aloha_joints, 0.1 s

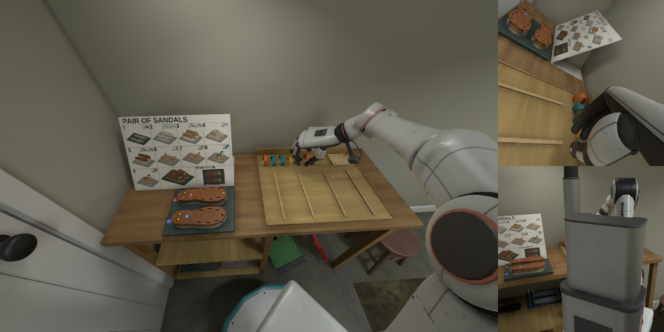R joints -26 18 91 24 73 -124, 531 387 887, 15 11 -98, -30 95 6, 13, tips 21 49 177, 34 84 179, 9 83 178, -14 57 94, -31 55 85. Torso joints 321. Base. Head 43 46. Camera 0 212 1389, 51 47 -72, 68 -73 0
[-0.448, 0.308, 1.596, 0.424, 1.279, -2.170, 0.09, 0.021, 0.049, 0.177, 0.034, 0.084, 0.179, 0.009, 0.083, 0.178, -0.014, 0.057, 0.094, -0.031, 0.055, 0.085, 0.321, 0.000, 0.000, 0.000, 0.750, 0.804]

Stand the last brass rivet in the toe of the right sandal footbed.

[-0.391, 0.387, 1.479, 0.377, 1.321, -2.208, 0.10, 0.022, 0.049, 0.177, 0.034, 0.083, 0.179, 0.009, 0.084, 0.177, -0.014, 0.058, 0.093, -0.030, 0.056, 0.084, 0.321, 0.000, 0.000, 0.000, 0.749, 0.804]
